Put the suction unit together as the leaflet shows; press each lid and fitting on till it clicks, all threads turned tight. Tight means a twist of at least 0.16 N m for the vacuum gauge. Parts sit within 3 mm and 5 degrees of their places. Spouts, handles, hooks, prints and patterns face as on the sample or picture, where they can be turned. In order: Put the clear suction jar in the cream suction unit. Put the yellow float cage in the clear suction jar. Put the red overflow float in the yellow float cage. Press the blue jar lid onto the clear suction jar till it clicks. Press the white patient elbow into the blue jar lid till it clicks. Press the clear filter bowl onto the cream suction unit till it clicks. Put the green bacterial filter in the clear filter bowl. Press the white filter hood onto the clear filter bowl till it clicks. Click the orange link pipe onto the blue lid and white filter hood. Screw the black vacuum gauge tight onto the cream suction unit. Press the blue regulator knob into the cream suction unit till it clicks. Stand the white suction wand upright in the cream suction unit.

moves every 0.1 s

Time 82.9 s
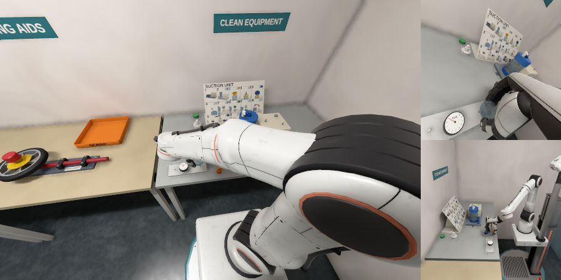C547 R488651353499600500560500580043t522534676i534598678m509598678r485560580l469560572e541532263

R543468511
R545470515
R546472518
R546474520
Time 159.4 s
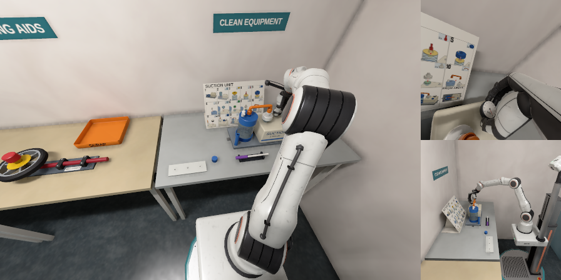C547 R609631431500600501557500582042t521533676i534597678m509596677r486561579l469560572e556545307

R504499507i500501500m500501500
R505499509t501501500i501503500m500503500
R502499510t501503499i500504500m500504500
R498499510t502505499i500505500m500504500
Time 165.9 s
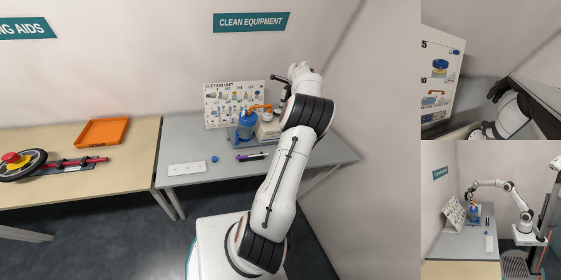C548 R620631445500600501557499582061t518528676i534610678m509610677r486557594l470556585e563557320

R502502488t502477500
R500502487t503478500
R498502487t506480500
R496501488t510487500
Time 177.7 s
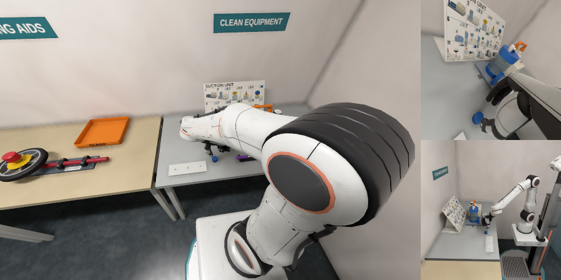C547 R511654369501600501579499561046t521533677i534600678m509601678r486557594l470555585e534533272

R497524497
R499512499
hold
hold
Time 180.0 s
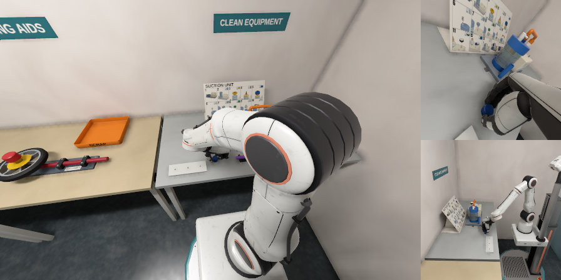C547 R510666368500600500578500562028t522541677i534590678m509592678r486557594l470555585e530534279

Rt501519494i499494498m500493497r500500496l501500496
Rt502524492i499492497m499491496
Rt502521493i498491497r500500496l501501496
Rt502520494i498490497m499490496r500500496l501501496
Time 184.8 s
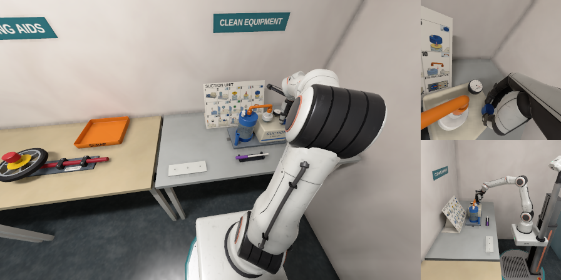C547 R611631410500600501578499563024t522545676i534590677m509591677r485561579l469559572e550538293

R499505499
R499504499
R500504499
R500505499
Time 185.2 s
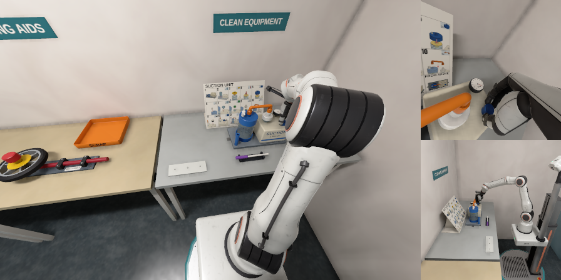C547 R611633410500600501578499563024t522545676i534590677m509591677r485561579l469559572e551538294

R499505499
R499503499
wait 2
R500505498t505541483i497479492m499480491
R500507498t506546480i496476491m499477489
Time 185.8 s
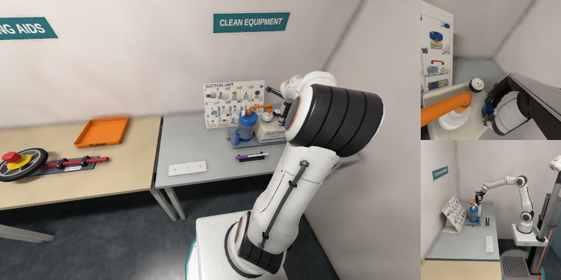C547 R611634410501600501578499563023t522546676i534590677m508591677r485561579l469559572e551538294

R499510498t506547479
R499512499
R500515498
R499516499t506548478i497477492m500478491
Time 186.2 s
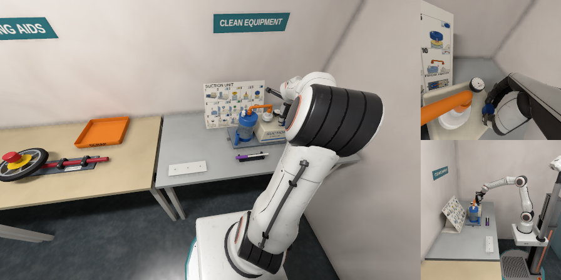C547 R611635411501600502578498563023t522546676i533589677m508590676r485561579l469559572e551538295

R499516499
hold
R499516499
hold
hold
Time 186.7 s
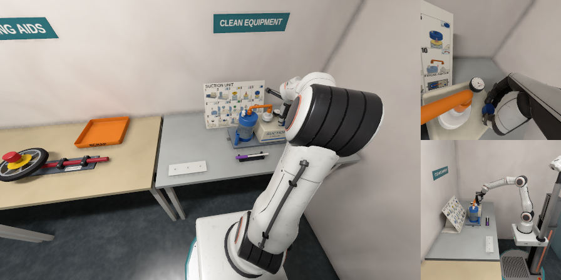C547 R611635411501600502578498562022t522546676i534589677m509590676r485561579l469559572e551538295

R499509499
R499503499t504537486i497484495m499483494
R499502499t501513496i499494498m500494498
R499501499t500499500i500500499m500500499
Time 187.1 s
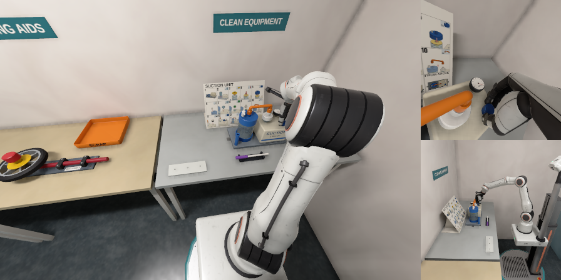C547 R611634410501600501578498562023t522545676i535589677m509591677r485561579l469559572e551538294

Rt500499500i500501500m500501500
Rt500498500i500501500m500501500
Rt500498500i500502500m500502500
Rt500494500i499505500m500504500r500499502l500499502
Rt500494500i499506500m500506500
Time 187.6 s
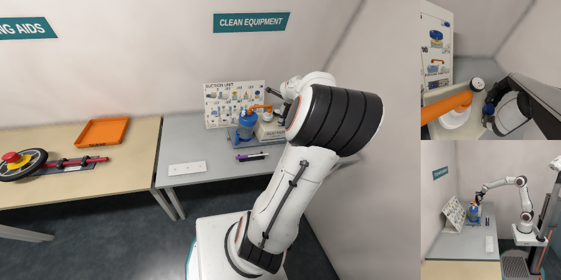C547 R611635410500600501578499562031t522541676i535593677m509595677r485561580l469559572e551538294

Ri499505501m500506501r500497508l501497507
R500498499i499501501m500502501r500498505l501499504
R500492499i500499501m500498501r501496506l501498507
R500485499m500496500r501497505l501499506
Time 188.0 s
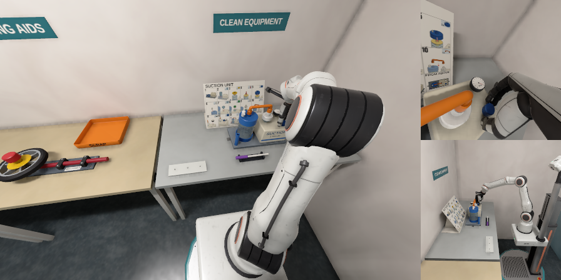C547 R611634410500600501578499563040t522537676i534597678m509599678r486557587l469557579e551538294

R500479499i500499500
R500477499m500499500r500500503
R500479499l500500501
R499485499r499501502
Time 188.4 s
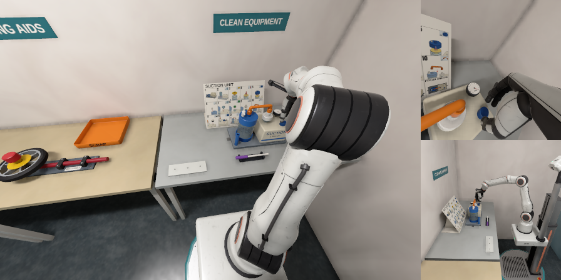C547 R611625410500600501578499562038t522537676i534596678m509596678r486556591l470556584e550537292

R500491499
Rr500501502
hold
Rr500501501
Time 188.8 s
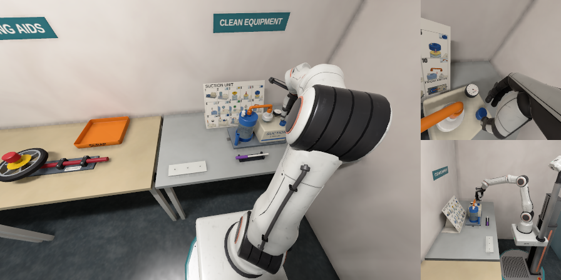C547 R611623410500600501578499563038t522537676i534596678m509596678r486557594l469556584e550537291

hold
R499499500 B496506500
B490516500
B483528500
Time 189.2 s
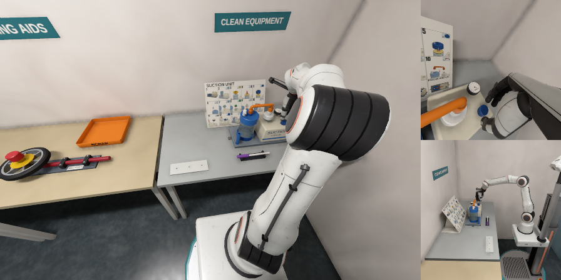C548 R611623410500600501578500563038t522537676i534596678m509596678r486557594l469556584e550537292

B477538500
B472546500
R499499498 B469551500
B468553500
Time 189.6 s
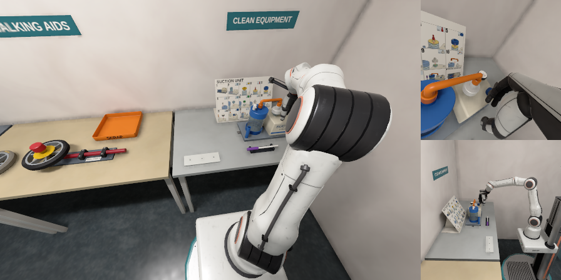C547 R611623410500600501578499563038t522537676i534596678m509596678r486557594l469556584e552537293

B468553500
B470549500
B474543500
B478536500
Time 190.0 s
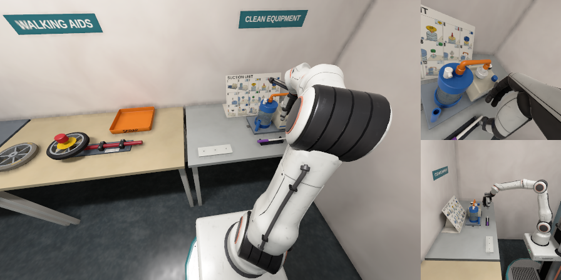C547 R611623410501600501578499563038t522537676i534596678m509596678r486557594l469556584e552537293

B484526500
B491514500
hold
hold
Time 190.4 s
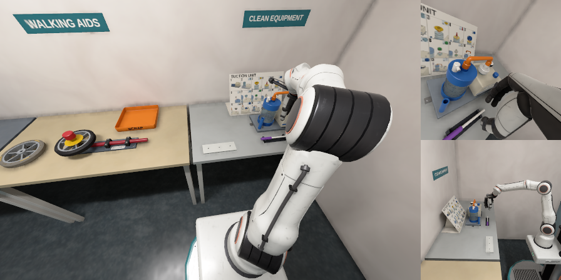C547 R611623410501600501578499562038t522537676i534596678m509596678r486557594l469556584e550537291

hold
hold
hold
R496508498500495500500t500504500i500495500m500495500
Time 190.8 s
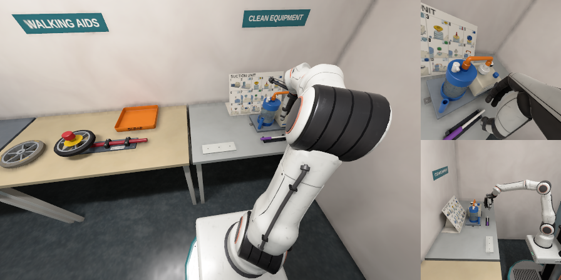C547 R611623410500600501577499563038t522537676i534596678m509596678r486557594l469556584e550537291

R492517498500489500500
R491521497500484500500
R492520497501482500500t500499500m501500500
R492519497501482500500t500507499i499495499m500496499r500500498l501500499
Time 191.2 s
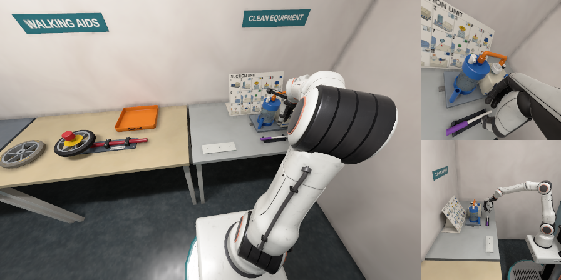C547 R607633409501600501560499580030t522540676i534591678m509592678r486557594l469556584e550537290

R492519497500482500500t499500500i500499500m500499500r500501500l501500500
R493518498500481500500t500504499i500497499m499497499r500500499
R493518497501482501500t500499501i501502501m500501501r500500501l500500501
R493517498501482501500t500500501
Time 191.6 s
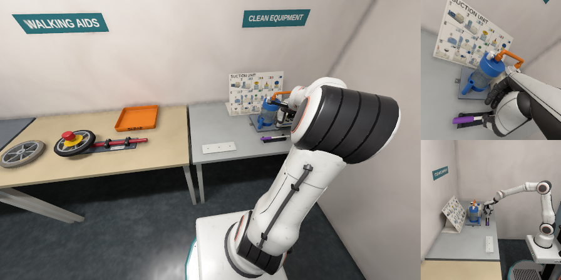C547 R604641409501600500536499593025t522543676i534589678m509590678r486557594l470556584e552537291

R494518498501481501500
R494519498500481501500i500501500
R493519498500481501500
R493519498501482501500
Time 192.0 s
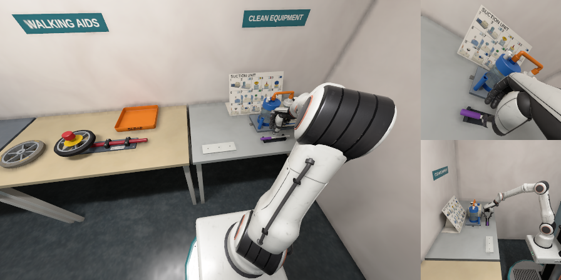C547 R601649408501600500508500600027t522542677i534591678m509590678r486557594l470556585e556539294

R493521498501482501500
R495523498500483501500
R496522499500486501500
R497513499501492501500
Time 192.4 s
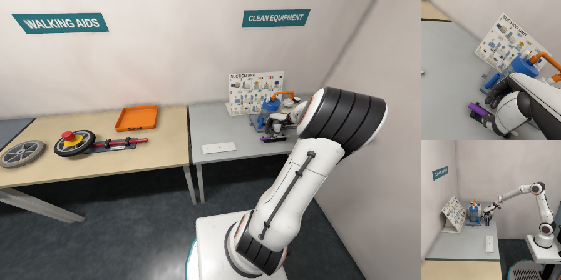C547 R599659408500600500486500599027t522542677i534591678m509590678r486557594l470556585e560542300

hold
hold
R500499499500500500500
hold
R499501499
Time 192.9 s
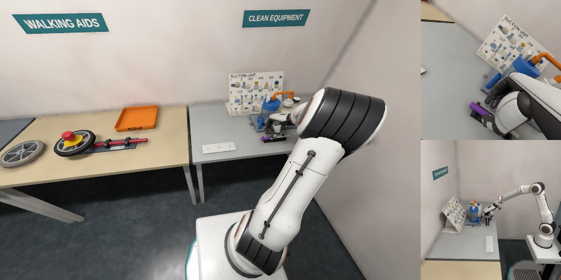C547 R599659408500600501484499599027t522542677i534591678m509590678r486557594l470556585e561543300

R500506499
R500513499
R500514499499501500500
R499511499t500504500i500496500m500497500
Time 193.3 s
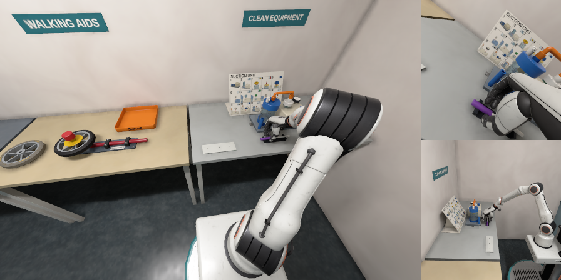C547 R599664408500600500485500599027t522542677i534591678m509590678r486557594l470556585e562544302

R499506499500500499500t500506500i500493500m500494500
R500504499
Rt500505500i500493500m500494500
Rt500502500i500493500m500494500
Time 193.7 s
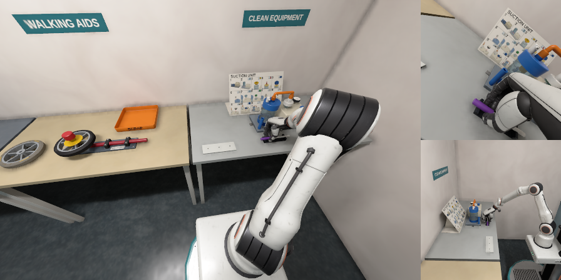C547 R599666408501600500485500599015t522547677i534584679m509584679r486557594l470556585e563545303

Rt500504499i499497499m500498499
Rt501513496i498494497m499495497r500500497l501500497
Rt502522492i498492496m499493495r500500496
Rt502524492i498489496m499490495r500500496l501501496
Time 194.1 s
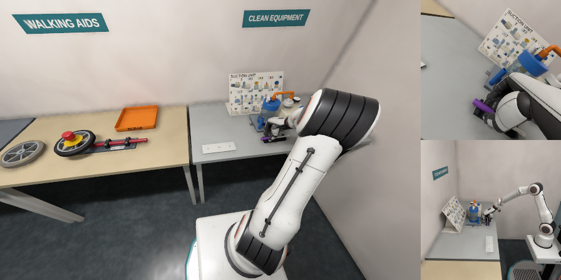C547 R599666408501600500485500599013t521549677i534583678m509583678r486557591l470556582e563545303

R499498499i498488496r500500496l501501496
R499490499m500489496r500500496
R500480499501501501500r500500496l500501497
R501472500504504506500r500501496l500501497
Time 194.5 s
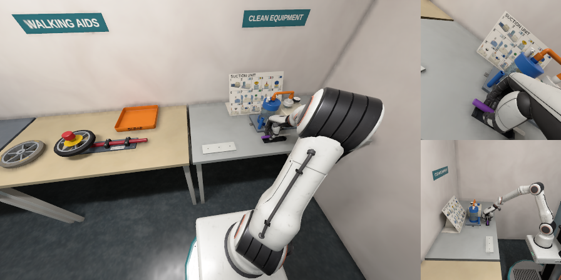C547 R599662408500600500486500599012t521549676i534582678m509583678r486557587l470557578e562544301

R502470499506507511500
R502473500507509514500m499489495r500501496l500501497
R501475501508510515500
R501479501508510514500r499501497l500501497
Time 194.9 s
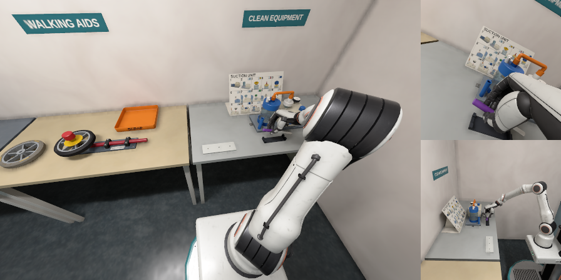C547 R598649409480597513501487599012t521549676i534582678m509583678r486558582l469559574e562541296

R501480502508510514500
R500481503508510514500r499502498
R500482502508510514500
R499484502508510514500
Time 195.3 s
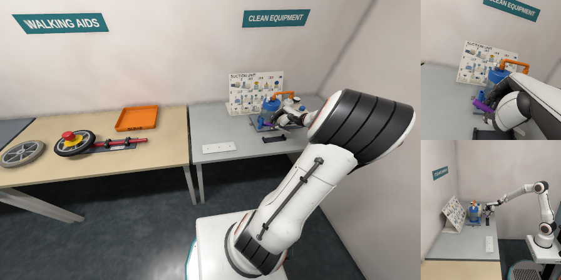C547 R598641411464589529520477595012t521549676i534582678m509583678r486560580l469559573e562540293

R499484502508510515500t503522493r500502499
R499485503507509514500
R499485503508510514500
R498486503508510514500
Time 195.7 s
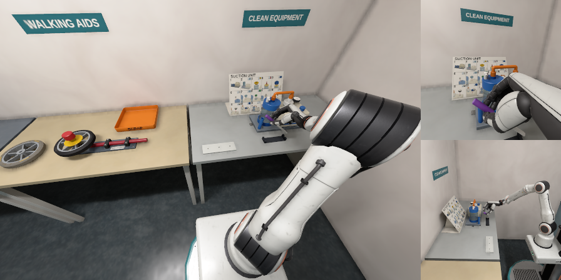C547 R597634413452577542536473589012t522549676i534582678m509583678r486561580l469559572e562540292

R497486503508510514500
R497486504508509514500
R497486504508509514500
R497487504508510514500
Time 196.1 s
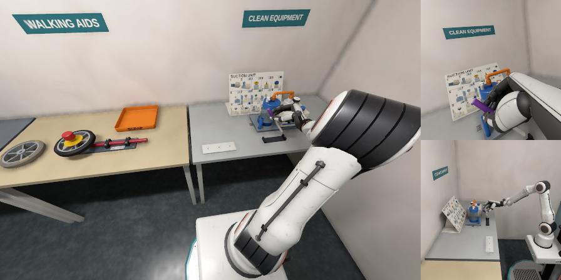C547 R596627416445560558554473580012t522549676i534582678m509583678r486561580l469559572e562539291

R496487504508510514500
R496487505507510514500
R496486506507510514500
R495485506508510514500
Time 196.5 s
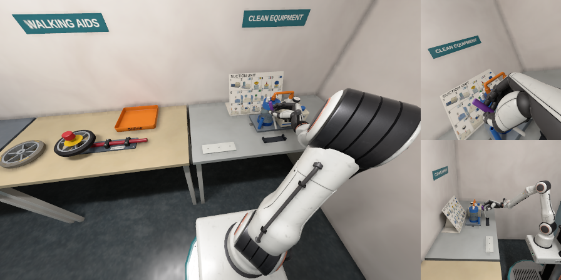C547 R594620420444538573572479566012t522549676i534582678m509583678r486561580l469559572e560539290

R495486506508510514500
R494486507508510514500
R493485509508510514500
R493484510508509513500
